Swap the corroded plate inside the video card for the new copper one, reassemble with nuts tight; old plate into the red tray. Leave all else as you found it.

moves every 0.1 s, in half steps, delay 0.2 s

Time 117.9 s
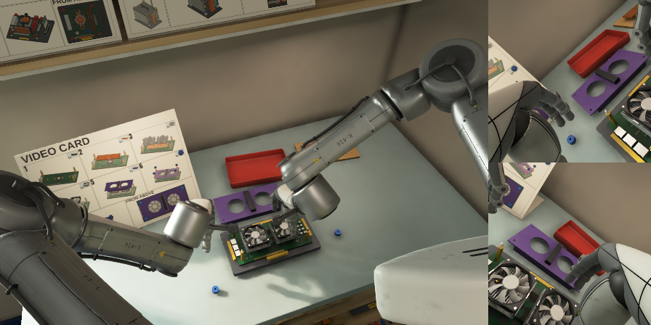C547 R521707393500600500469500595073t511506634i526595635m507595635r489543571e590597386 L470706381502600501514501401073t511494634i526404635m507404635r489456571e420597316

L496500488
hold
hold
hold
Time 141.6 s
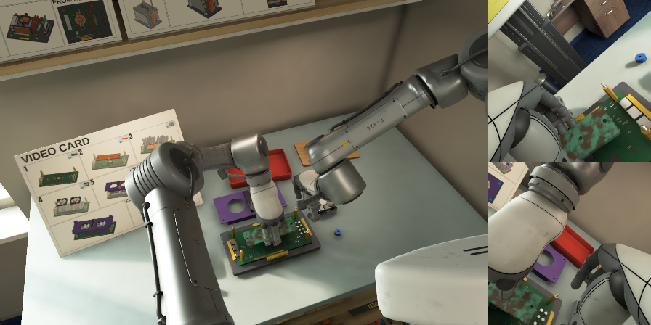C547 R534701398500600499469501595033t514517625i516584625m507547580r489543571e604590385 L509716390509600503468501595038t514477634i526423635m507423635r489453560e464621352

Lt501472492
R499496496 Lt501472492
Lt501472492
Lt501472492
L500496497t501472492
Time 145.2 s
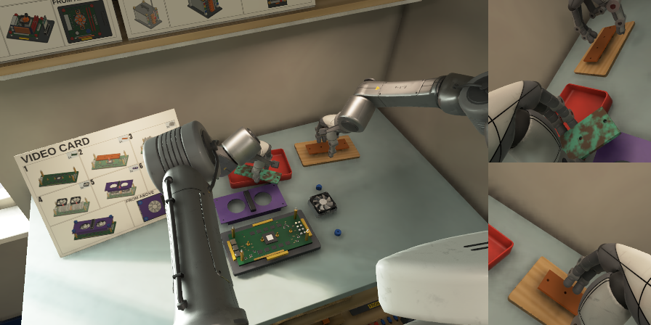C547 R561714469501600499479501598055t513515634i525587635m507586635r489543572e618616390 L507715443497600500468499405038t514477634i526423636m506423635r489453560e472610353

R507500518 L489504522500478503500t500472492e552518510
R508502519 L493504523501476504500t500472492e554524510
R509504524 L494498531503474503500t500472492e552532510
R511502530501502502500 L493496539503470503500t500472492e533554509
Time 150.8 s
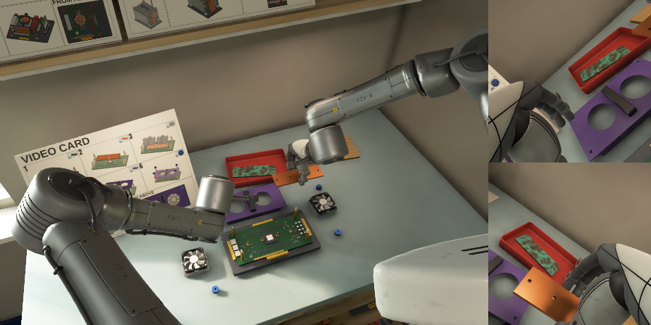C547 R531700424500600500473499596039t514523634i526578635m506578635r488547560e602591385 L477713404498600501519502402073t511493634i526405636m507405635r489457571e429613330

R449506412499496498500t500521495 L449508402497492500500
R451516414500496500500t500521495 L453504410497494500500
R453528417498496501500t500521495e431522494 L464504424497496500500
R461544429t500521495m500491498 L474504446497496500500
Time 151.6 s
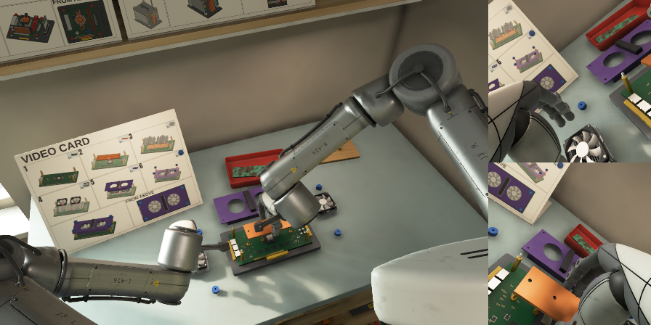C547 R511712391500600500469500595039t514523634i526578635m507578635r488547560e577596383 L461715374500600501526500404073t511493634i526405636m507405635r489457571e409614305

R505508496t500521495
R503498497t500521495
Rt500521495
Rt500520495
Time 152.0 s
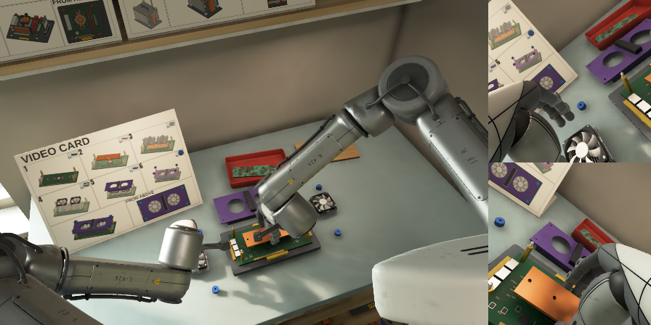C547 R511718390500600500469500595039t514523634i526578635m507578635r488547560e574602384 L462715374500600500526500404073t511493634i526405636m507405635r489457571e409614305

Rt500520495
Rt500521495
R504496499t500521495 L503498500
R506498501t500520495 L504498502
R506498501t500520495 L504498502
Rt500520495 Le508496509
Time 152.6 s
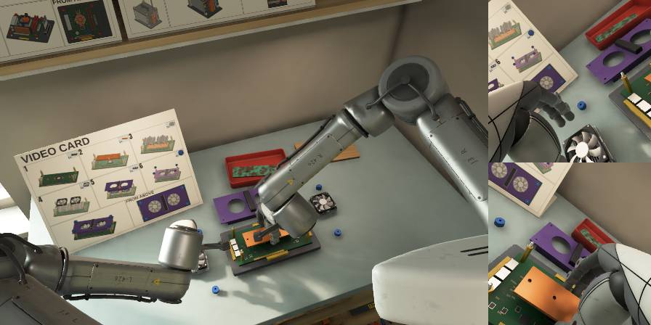C547 R511718390500600500469500595039t514523634i526578635m507578635r488547560e574602384 L462715374500600500526500404073t511493634i526405636m507405635r489457571e409614305

Rt500521495
Rt500521495
Rt500520495
R500498497500500497500t500520495
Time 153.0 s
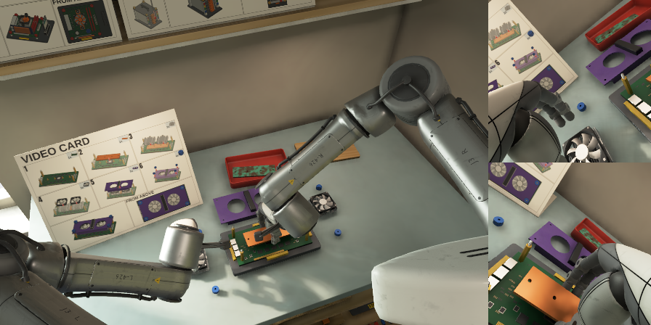C547 R511718391500600500469500595039t514523634i526578635m507578635r488547560e574602384 L462715375500600500526500404073t511493634i526405636m507405635r489457571e410613306

R500500497502500496500t500520495
R503500497t500521495
R503500497t500521495
R503502497t500520495
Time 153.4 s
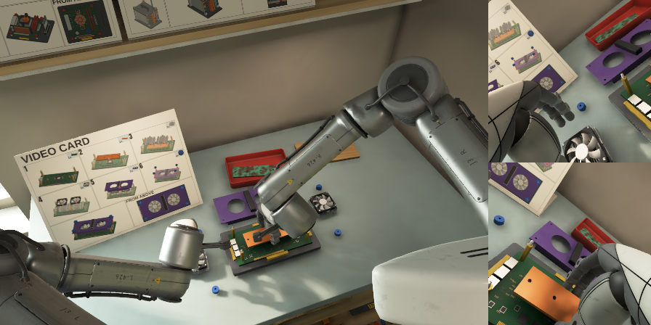C547 R511718391502600500469500595039t514523634i526578635m507578635r488547560e573602383 L462715375500600500526500404073t511493634i526405636m507405635r489457571e410613306

R502502499t500520495
R502502499t500520495
Rt500521495
Rt500521495
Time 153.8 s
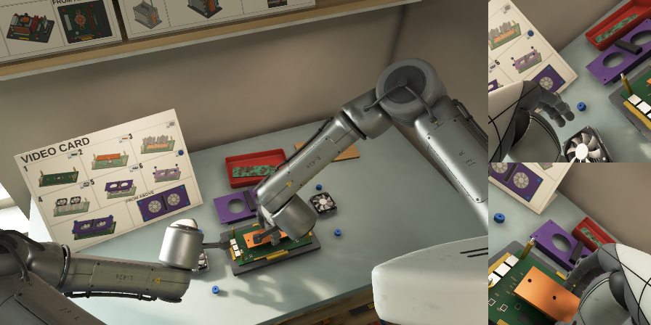C547 R511719391502600500469500595039t514523634i526578635m507578635r488547560e573603384 L462715375500600500526500404073t511493634i526405636m507405635r489457571e410613306

Rt500520495
Rt500520495
Rt500520495
Rt500521495
Rt500521495
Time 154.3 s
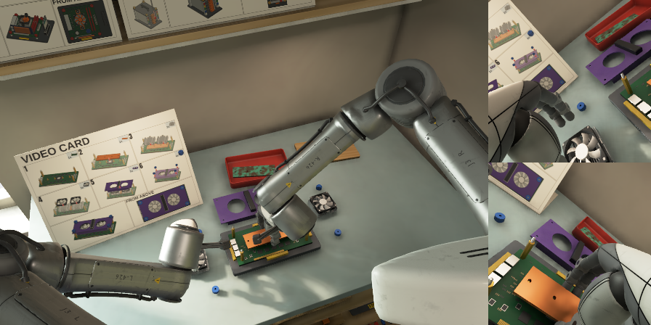C547 R511720391502600500469500595039t514523634i526578635m507578635r488547560e572604384 L462715375500600500526500404073t511493634i526405636m507405635r489457571e410613306

R502498496t500520495
Rt500520495
Rt500520495
Rt500520495
Rt500520495
Rt500520495
R502500499t500520495
R502506499t500517496i499491498m500491497
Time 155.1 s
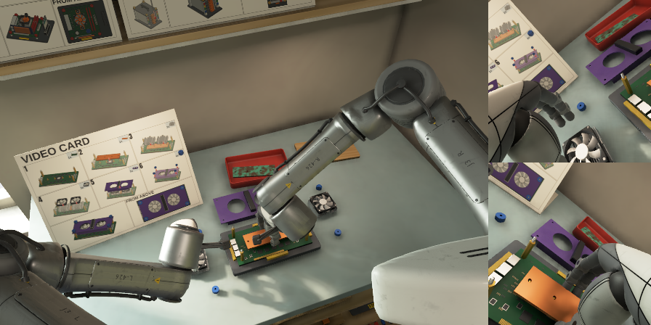C547 R511720390502600500469500595039t514523634i526578635m507578635r488547560e572604384 L462715375500600500526500404073t511493634i526405636m507405635r489457571e410613306

R503506497t500507499i499496500m500496499
R503502497t500499500i500501500m500501500
hold
Ri500501500m500501500
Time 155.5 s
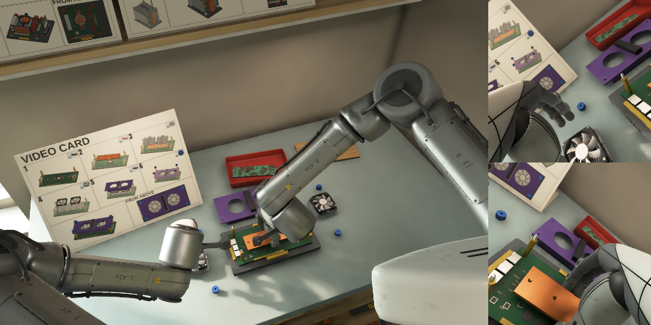C547 R511721390502600500469500595040t514522634i525578635m507578635r488547560e572605384 L462715375500600500526500404073t511493634i526405636m507405635r489457571e410613306

Rt500499500i500501500m500501500
Rt500498500i500502500m500502500
Rt499494500i500506500m500506500r500499502
Rm500506500r501498506
Ri500504500r501497507
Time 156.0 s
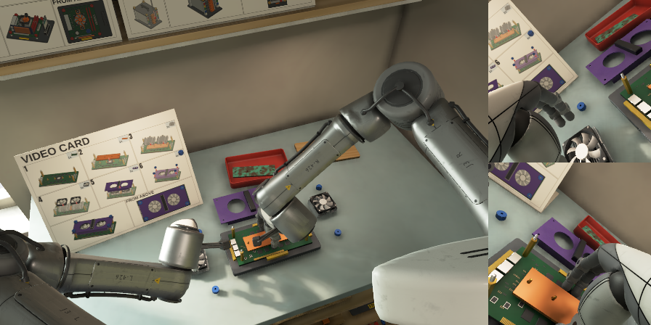C547 R511721390502600500469500595044t514520634i526580635m507581635r488547560e572605384 L462715375500600500526500404073t511493634i526405636m507405635r489457571e410613306

Ri500502500r500498507
Rr500499505
R502486499 L503510497
R502470499m500501500 L502524499
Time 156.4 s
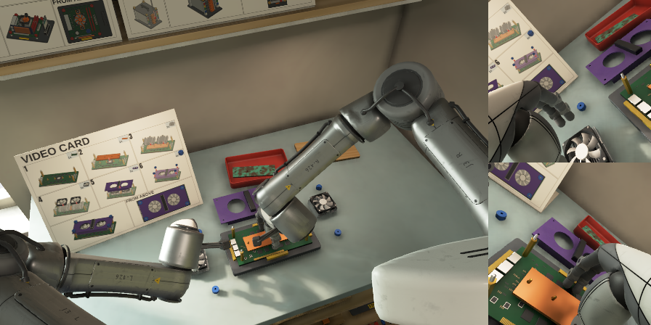C547 R511721390502600500469500595055t513515634i526586635m507586635r489544568e572605384 L462715375500600500526500404073t511493634i526405636m507405635r489457571e410613306

R506460501t499496500i500504500m500504500r500500501 L502528499
R511458504t499493500i500508500m500508500 L503526497
R534460519t499492500i500508500m500508500e534466501 L502524499
R557464539e559464506 L503522500t500497500i500501500m500501500
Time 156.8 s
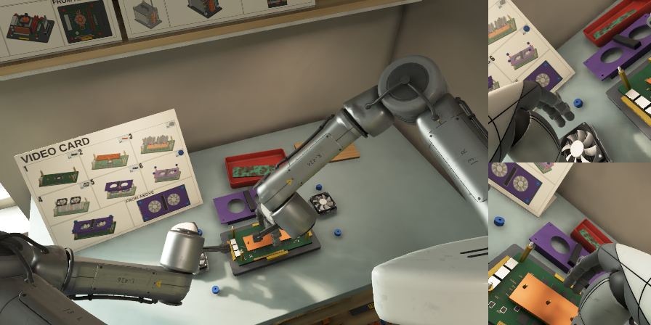C547 R511716390502600501469500595057t513514634i526587635m507588635r489543571e574601383 L462719375500600500526500404073t511493634i526405636m507405635r489457571e410617307

R577474551498498501500e580472510 L504516499t501494500i500504500m500505500
R585484557e588482511 L504510499t501494500i500505500
R585494557498498501500e583490507 Lt501495500i500505500m500505500
R587502556500498500500e579498505 Lt501495500i500505500m500500499
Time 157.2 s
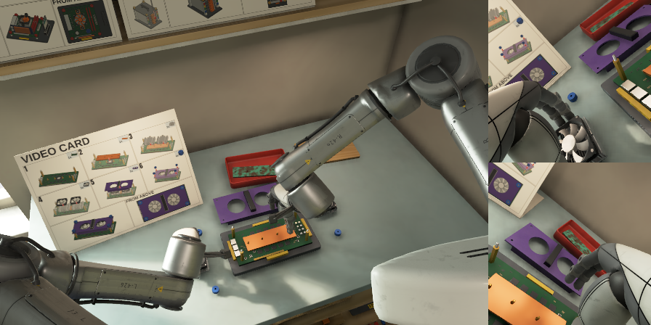C547 R522709398502600500468500595072t511507634i526595635m507595635r489543571e586593384 L462725375500600500526500404069t512491634i526406636m507406635r489457571e410621309

R585510557501498502500e573506505 Lt500500501i500505500m500499500
R584520556501498502500 Lt500501500i500505500
R571526546500498500500 Lt500494500i499502500m500504500
R552526532 Lt501483498i499505499m500508499r500500497
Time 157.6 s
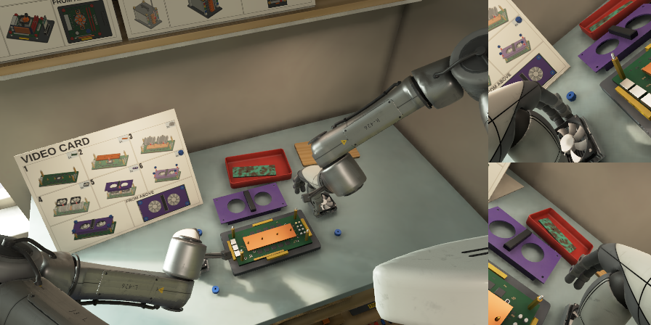C547 R540709411501600500466500594073t511507634i526595635m507596635r489543571e604592385 L462725375500600500526500404062t512488634i526411636m507407635r489457571e410622309

R529516517 Lt502475497i499508499m500511498
R511506504 Lt501477497i499510499r500500497
Lt501477497i499512499m500512498r500500497
Lt501478497r500500497
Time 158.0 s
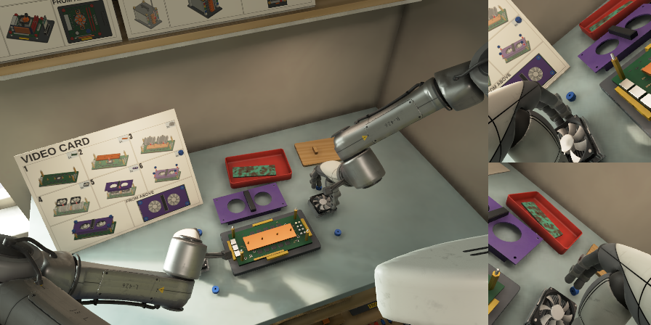C547 R552715419501600500465501594073t511507634i526595635m507596635r489543571e613595386 L462725375500600500526500404059t513486634i525412635m507409635r489457569e410622309

Lt501478496r500500497
Lt501477496i499511499r500499497
Lt501477496r500499497
R499498498 Lt501477496r500499497
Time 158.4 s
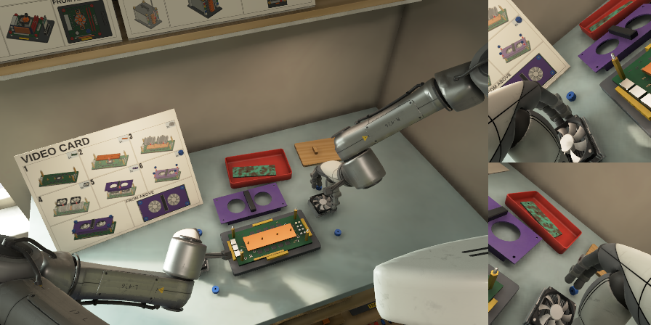C547 R552715419501600500465500594073t511507634i526595635m507596635r489543571e613595386 L462725375500600500526500404058t513486634i526413635m507409635r489457565e410622309

Lt501478497r500499498
Lt501478497r500499498
Lt501478496r500499499
Lt501478496r500499499
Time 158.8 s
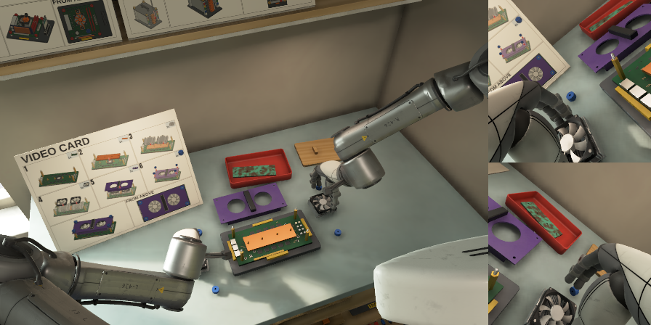C547 R552715419501600500465500594073t511507634i526595635m507596635r489543571e613595386 L462725375500600500526500404058t513486634i526413635m507409635r489455561e410622309

R502504499 L502494499t501478496
R502516499 L502486499t501478497
R502526499 L502476499t501478497
R503528497 L506466501t501478497
R503526497 L518456503t501477497e513466513
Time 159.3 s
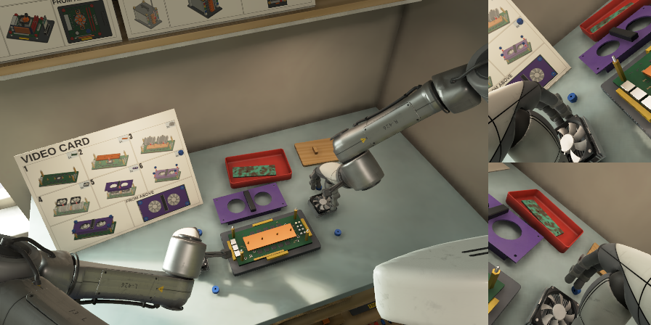C547 R552717419501600500465501594073t511507634i526595635m507596635r489543571e613597387 L462723375500600500526500404058t513486634i526413635m507409635r489454560e410621308

R502524496 L538442508500498500500t501477496
R502520499t501504500i500497500m499497500 L553436514t501477496
R502514499t501506500i500495500m499495500 L564438518498498501500t501477496
R502506499t501506500i500495500m500495500 L569442519498498501500t501478496e547460552
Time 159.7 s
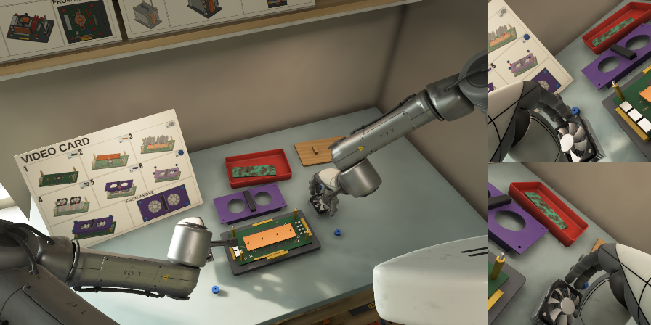C547 R552723419501600500465501594072t511507634i526595635m507596635r489543571e612602388 L467713376500600500527500404058t513486634i526413635m507409635r489454560e412614310

Rt501505500i500495500m500495500 L575446519500498500500t501478496e551462554
Rt501504500i500495500m500501500 L578456519500498500500t501478496e555470556
Rt500499500i500495500 L582468521500496500500t501478497e562480561
Rt500502500i500499500m500498500 L580488523t501478497e563496562
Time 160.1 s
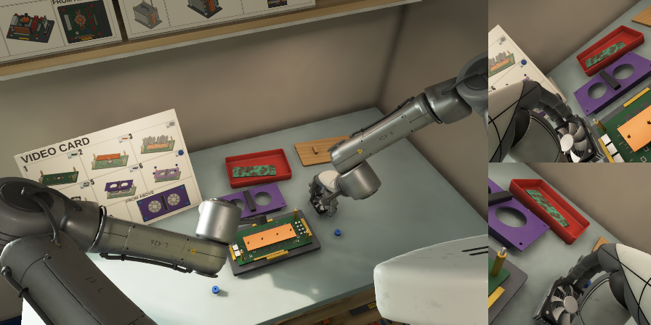C547 R552725420501600500465500594062t512512634i526589635m507591635r489543571e612604389 L483701381500600500529500404058t513486634i526413635m507409635r489454560e421605319

Rt501511499i499495500m500493499r500500498 L574518522501498502500t501478497e564522564
Rt501520498i499492499m500490498r500500497 L559544516t501477496e553542555
Rt501523497i499490499m500490498r500500497 L535558508t501477496e530554537
Rt501523497i499488499m500489499r500500497 L516554500t501477496e519550523
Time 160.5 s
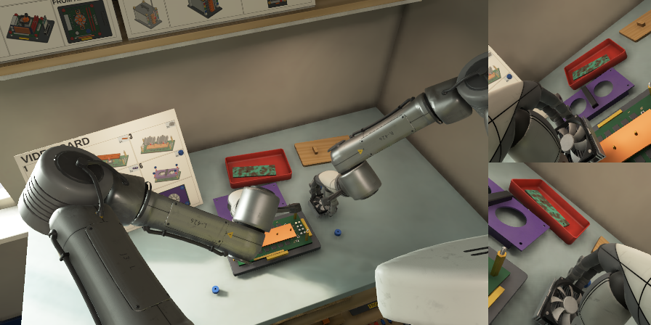C547 R552725420501600500465500594059t512513634i526587635m506590635r489543570e612604389 L499702386500600500531500405058t513486634i526413635m507409635r489454560e434604333

Rt501522497i498487499r500500497 L503538497502500499500t501478497
Rt501522497r500500497 L500522497t501478497
Rt501523497m500490498r500501497 L500510497t501478497
Rt501523497r500501497 Lt501477496
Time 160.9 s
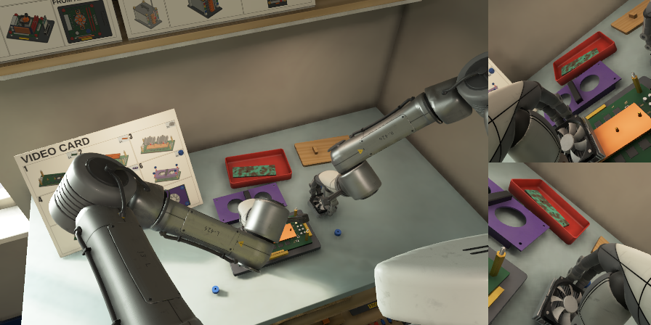C547 R552725420501600500465500594057t513514634i526587636m506588635r489544566e612604389 L503713387500600500531500405058t513486634i526413635m507409635r489454560e439614339

Rt501523496r500501497 Lt501477496
Rt501523496m501490498r500501497 Lt501477496
Rt501523496 Lt501478496
Rt501523496r500501499 Lt501478496
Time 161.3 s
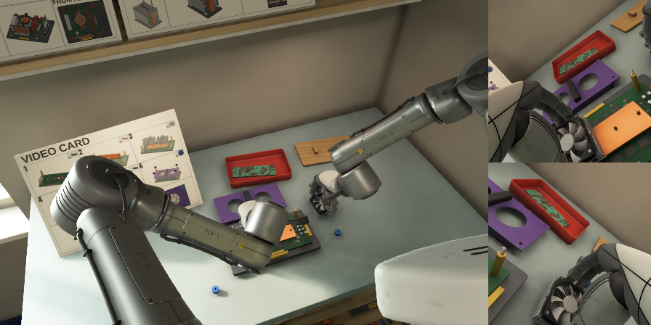C547 R552725420501600500465500594057t513514634i526587636m506588635r489545562e612604389 L503714387500600500531500405058t513486634i526413635m507409635r489454560e439615339

Rt501523496r500501499 L497496497t501478497
Rt501523496 Lt501478497
Rt501523496 L497498497t501478497
Rt501523496 Lt501477496
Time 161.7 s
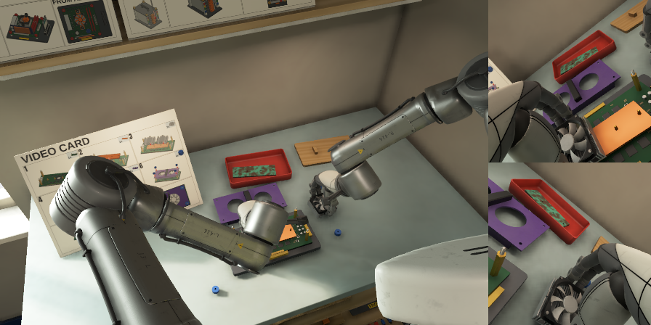C547 R552725420501600500465500594057t513514634i526587636m506588635r489546560e612604389 L503714387500600500531500405058t513486634i526413635m507409635r489454560e439615339

Rt501523496 Lt501477496
Rt501523496 Lt501477496
Rt501523496 L502498499498496501500t501478496
Rt501523496 L502500499497494503500t501478497
Rt501523496 L502500499t501478497
